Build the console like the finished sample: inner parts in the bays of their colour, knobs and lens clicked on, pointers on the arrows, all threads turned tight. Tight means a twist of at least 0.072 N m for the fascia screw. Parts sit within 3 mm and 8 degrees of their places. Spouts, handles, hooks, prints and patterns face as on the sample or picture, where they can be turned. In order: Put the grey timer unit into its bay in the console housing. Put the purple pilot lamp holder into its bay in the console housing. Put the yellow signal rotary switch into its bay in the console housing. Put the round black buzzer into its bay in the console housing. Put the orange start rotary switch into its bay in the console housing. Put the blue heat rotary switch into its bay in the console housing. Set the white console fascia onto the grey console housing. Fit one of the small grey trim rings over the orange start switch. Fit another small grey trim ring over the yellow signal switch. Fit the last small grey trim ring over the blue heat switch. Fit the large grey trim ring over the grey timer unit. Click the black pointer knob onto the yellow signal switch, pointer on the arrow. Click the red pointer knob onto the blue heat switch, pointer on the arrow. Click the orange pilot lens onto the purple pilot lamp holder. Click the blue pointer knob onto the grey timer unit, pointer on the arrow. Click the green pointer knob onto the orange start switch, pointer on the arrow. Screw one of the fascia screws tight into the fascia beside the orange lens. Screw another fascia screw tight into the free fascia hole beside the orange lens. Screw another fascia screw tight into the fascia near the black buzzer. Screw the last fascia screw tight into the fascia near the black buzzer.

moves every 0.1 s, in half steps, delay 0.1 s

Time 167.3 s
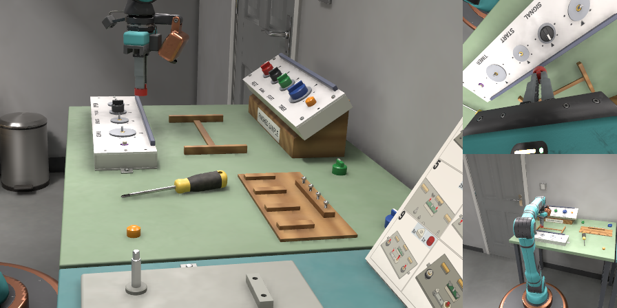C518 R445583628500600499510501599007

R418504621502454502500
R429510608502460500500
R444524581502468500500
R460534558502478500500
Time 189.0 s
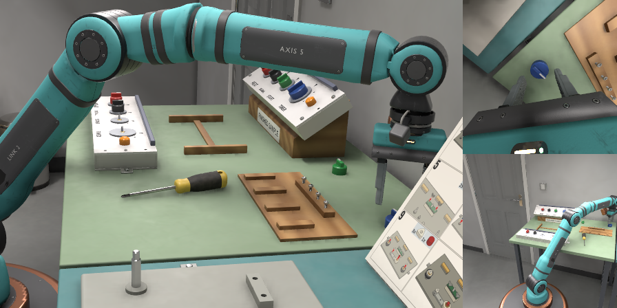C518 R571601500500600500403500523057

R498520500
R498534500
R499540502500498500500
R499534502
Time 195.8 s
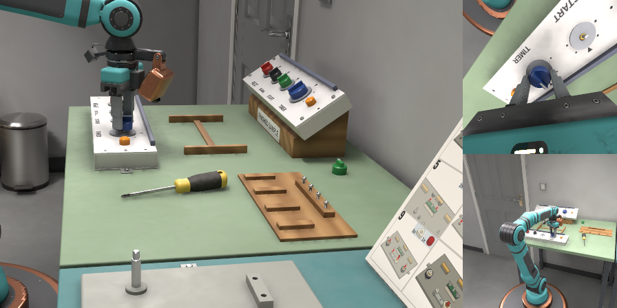C518 R443599590500600500530500595041

hold
R498502501
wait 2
R498508501
R498516501
R498520501
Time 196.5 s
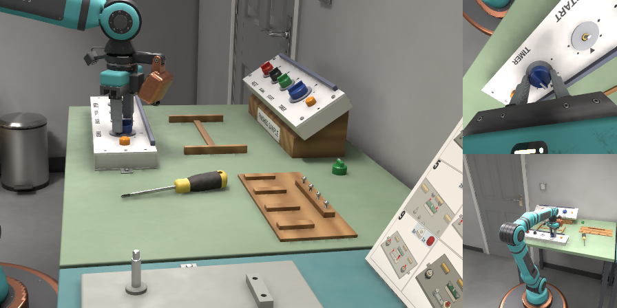C518 R443599590501600500530500595041

R498524501
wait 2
R500516500
R500510500
R500504500
R500500500
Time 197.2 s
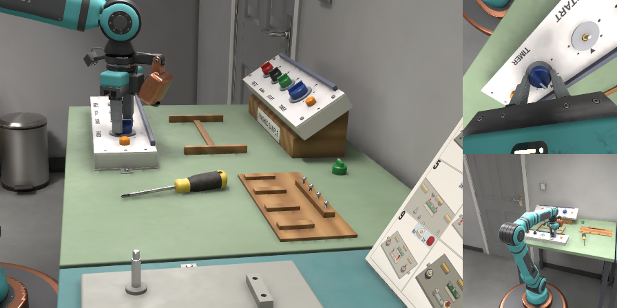C518 R443600590500600500530500595041

R500498500
R498498501501500502510
hold
R498498501500500500500
hold
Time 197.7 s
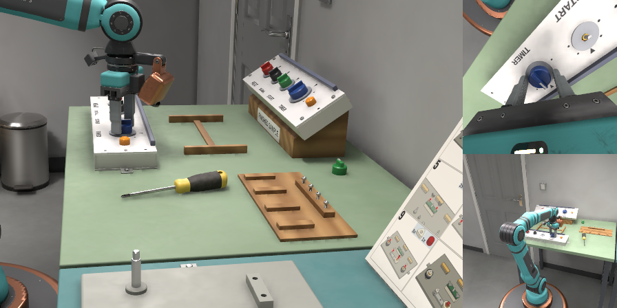C518 R443600590500600500530500595051

hold
hold
R498486501
R500470500
R501454497500498500500
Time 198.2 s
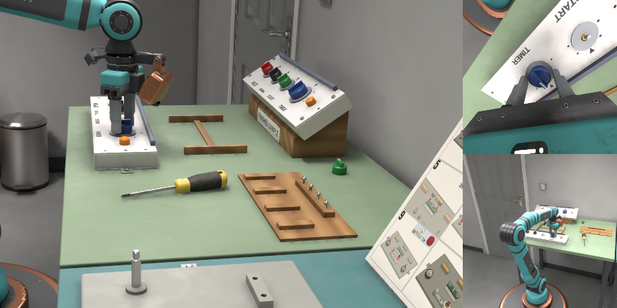C518 R443598590500600500530500595051

R509448495502492499500
R531456486506472500500
R560468476513450500500
R591484462519428501500
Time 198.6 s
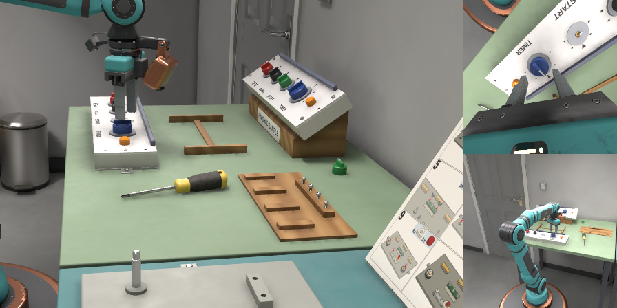C518 R446591588500600502521498598051

R612494455524414498472
R628498451526406495500
R635500451527402490500
R642500455528406486500
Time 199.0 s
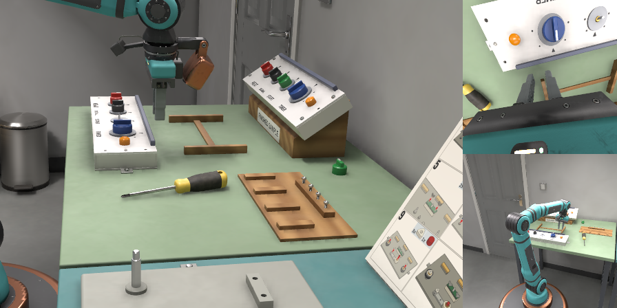C518 R466589581496599516470484594023

R646502460528410483500
R648504467526418483500
R649506472525424482500
R651508477523432481500
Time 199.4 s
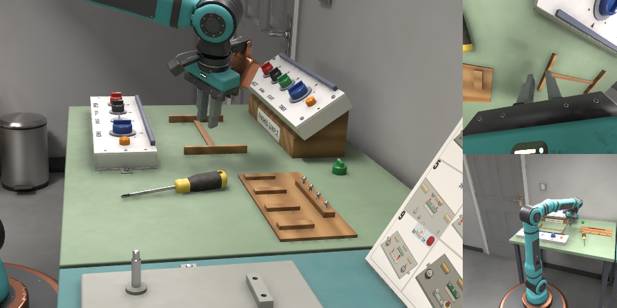C518 R492590574493595529425475562023

R652508481522438479500
R651508484521442479500
R651508487521444478500
R651508487521446479500
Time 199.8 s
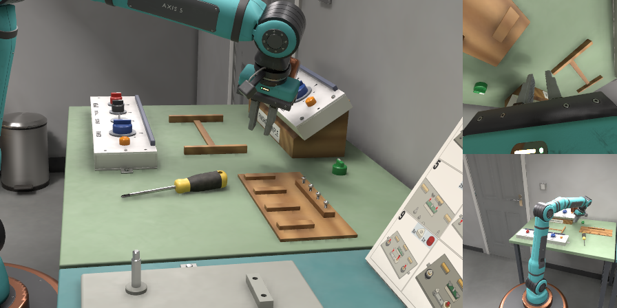C518 R522592570490591540404481521023

R647508488522448477500
R634508489519452477500
R618508489517458479500
R592510494515466485500
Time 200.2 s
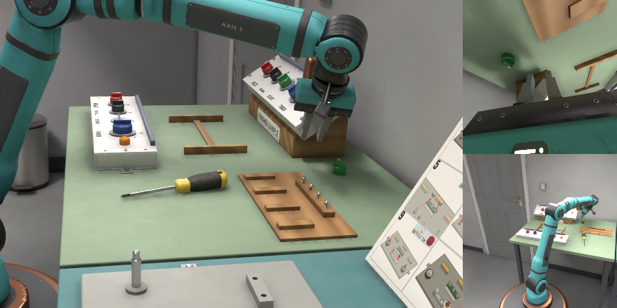C518 R547594568489587548401493489023

R571516493511476487500
R545518497508484491500
R523516498
R508510502
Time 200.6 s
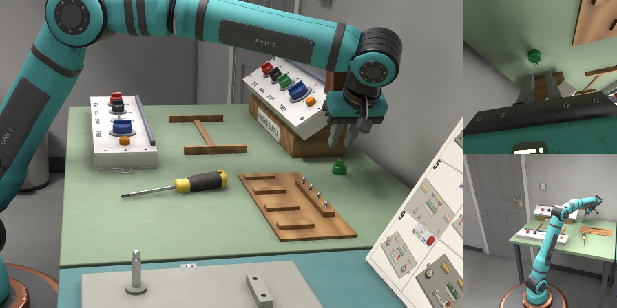C518 R557597567488585551403499478023

hold
hold
R498498500
hold
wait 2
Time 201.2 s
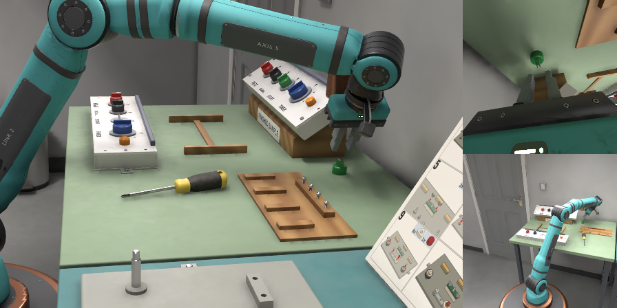C518 R558598567488585551403500477023

R498508501
R498518500
R498530500500502500500
R498536500
R498532501
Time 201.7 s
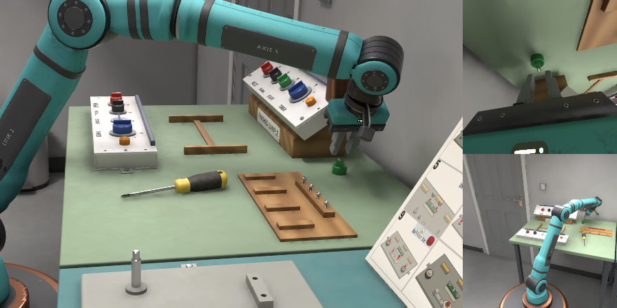C518 R558602567488585551403500478023

R500522502
R498510502
hold
R498498500
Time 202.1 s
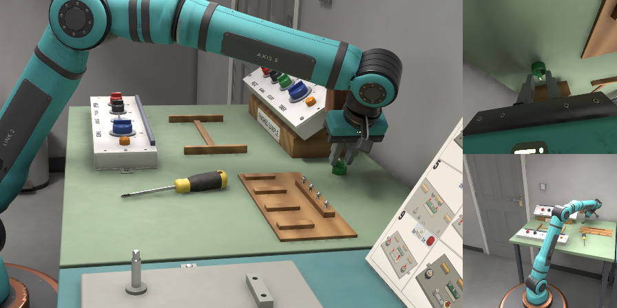C518 R558606567488585551402500478023

R500498500500500498477
hold
hold
R498498502
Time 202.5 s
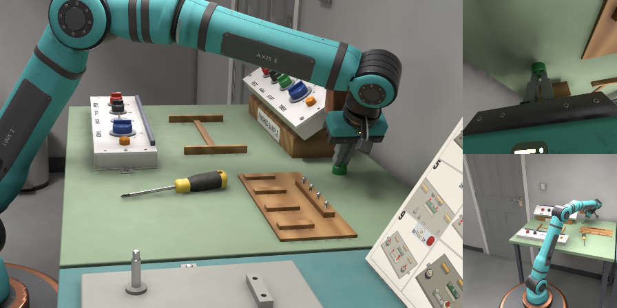C518 R558606567489585551402500478007

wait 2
R498484502
R498466502
R494434501500502500500
R485408503
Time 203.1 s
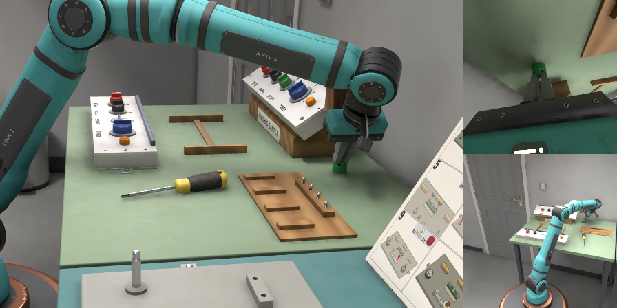C518 R558603567489585551402500478007

R466392505498506502500
R445396509496510501500
R414424513493518503500
R387456515491524502500
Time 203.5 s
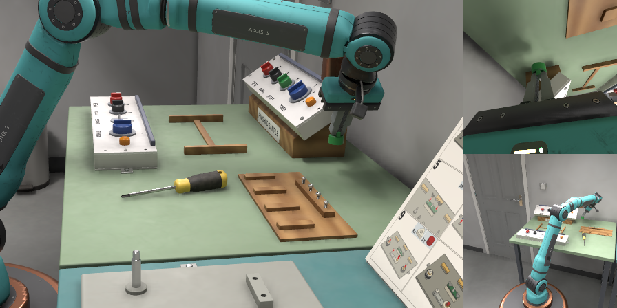C518 R551586568491586550402499482007

R363482518489528502500
R352494521490530503500
R346498523490532501500
R345500522490532502500
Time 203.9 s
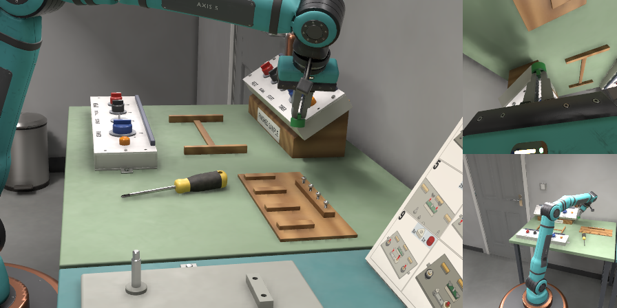C518 R532582570497588547400498497007

R344498522490534502500
R345498520492534503500
R345498522492534501500
R345498520494532499500
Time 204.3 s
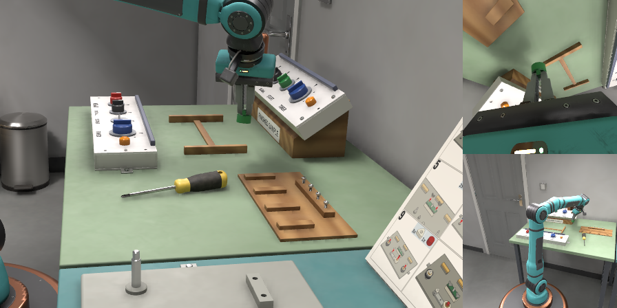C518 R501583574506591541402497521007

R345498525494534499500
R346498528496536499500
R350498537496544499500
R356498549497550497500
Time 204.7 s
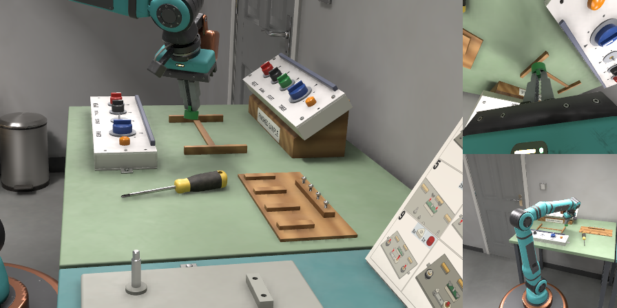C518 R474583579515592536409499541007

R369498565497558495500
R385498576499562494500
R411496578501560492500
R436496573505554490500
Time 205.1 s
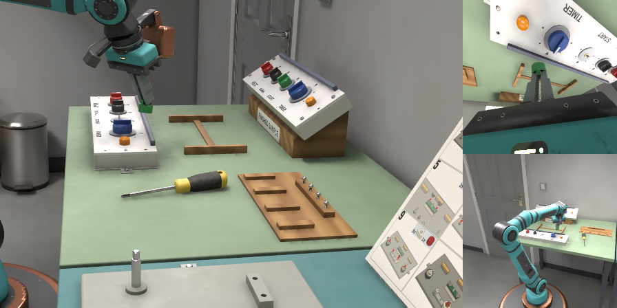C518 R452583590529592526429502570007

R453496568507548490500
R462498567507546491500
R466500564508544491500
R468504563508542491500
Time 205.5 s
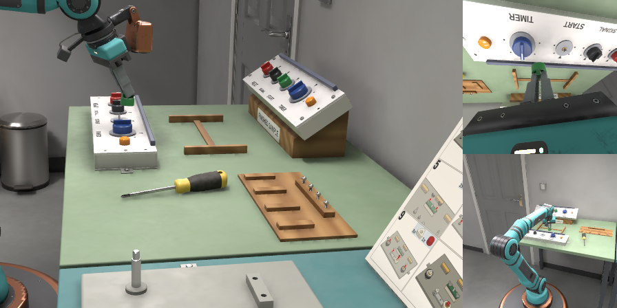C518 R443583603541589518453504588007

R472510558509538491500
R477522551508532490500
R483532538509524492500
R489534524506514495500
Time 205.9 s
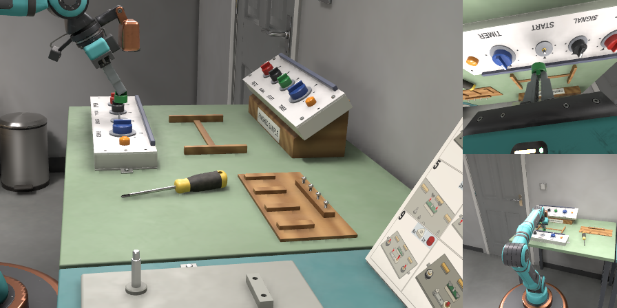C518 R439585612549586512474502597007

R493526511
R497514503500502500500
hold
R500500502
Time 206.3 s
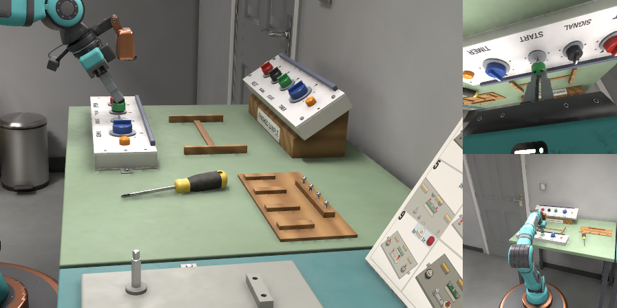C518 R438589614551585511478500598007

hold
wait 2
R500506500
R502514500
R502522500
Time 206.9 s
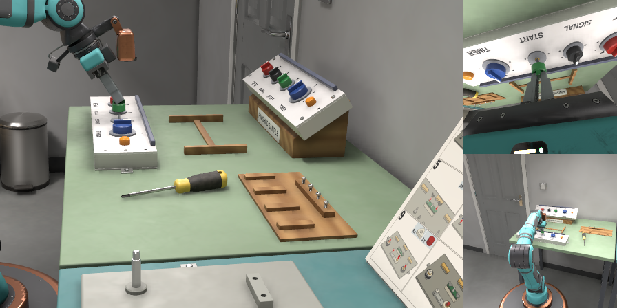C518 R438590614551585511478500598007

R502524500
R500522500
R500516502
R498510502
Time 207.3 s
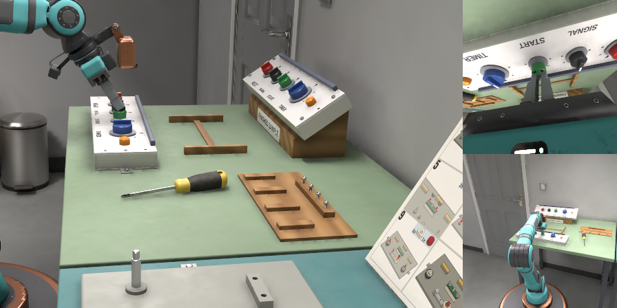C518 R438594614551585511478500598007

hold
hold
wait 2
R500510500
R500518500
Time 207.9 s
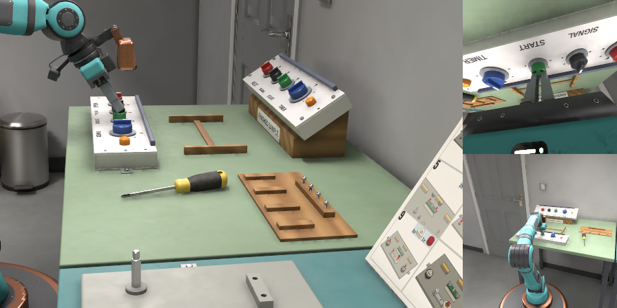C518 R438595614551585511478500598007

R500524500
R500530500500502502500
hold
hold
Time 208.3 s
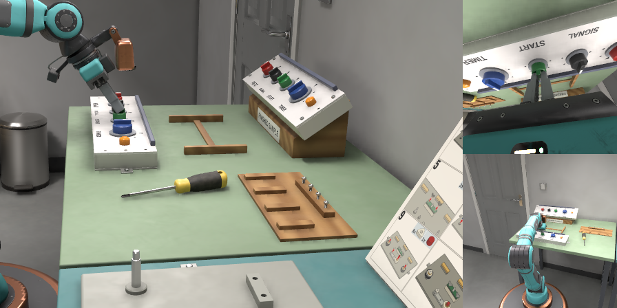C518 R438595614553584512479500598007

hold
R502520500
R502512500
R502506500
R500500500
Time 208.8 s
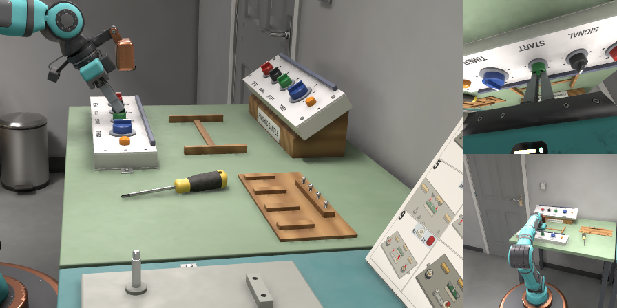C518 R438595614552585511479500598007

hold
R500500500500500500510
hold
hold
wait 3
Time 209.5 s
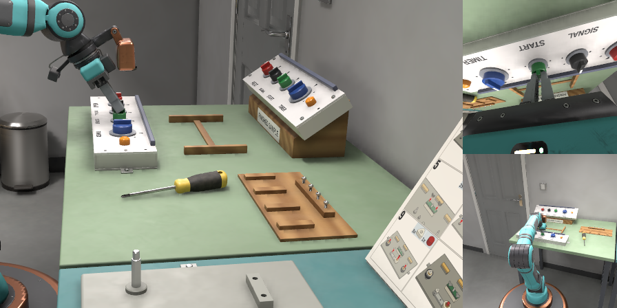C518 R438595614552585512479500598016

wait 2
R500486500
R502474498
R512462492498496502500
R525464481493492505500
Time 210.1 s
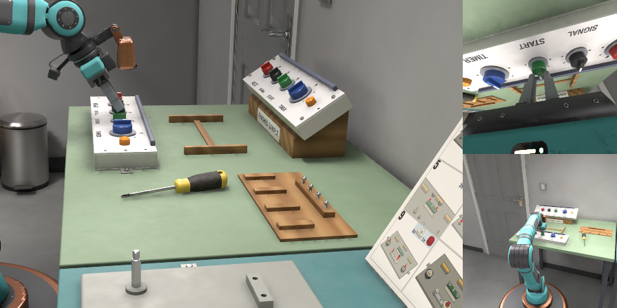C518 R438593614551585511479500598017

R549474464489484506500
R568486448484478508500
R587496436481472509500
R598502425479466513500
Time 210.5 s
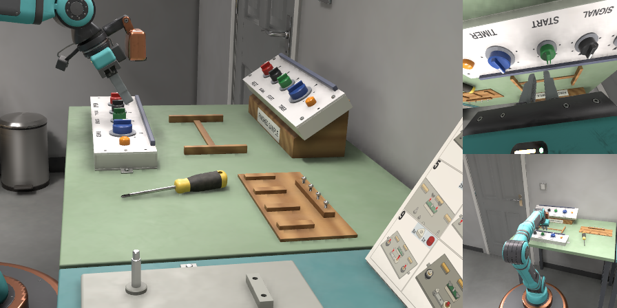C518 R447589607547588510469505595017

R608506417478462513504
R615508412477460514500
R620508408478458513500
R620508406479458513500
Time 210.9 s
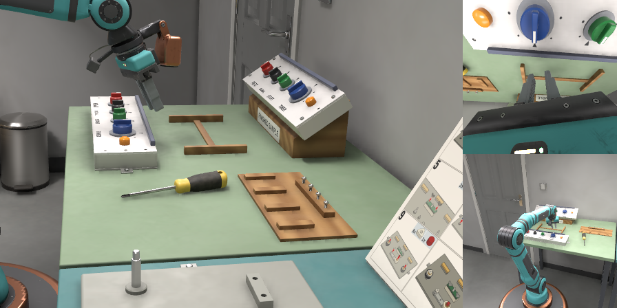C518 R463589595538592509450512586021

R620506405480458515500
R620506406480456515500
R620506407482456516500
R618504407484454515500
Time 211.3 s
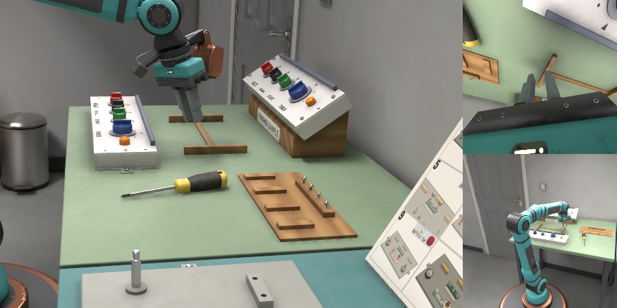C518 R487591576526596506426516565021

R618504407484456515500
R617504406486454515500
R617506408487456517500
R616506409490456516500
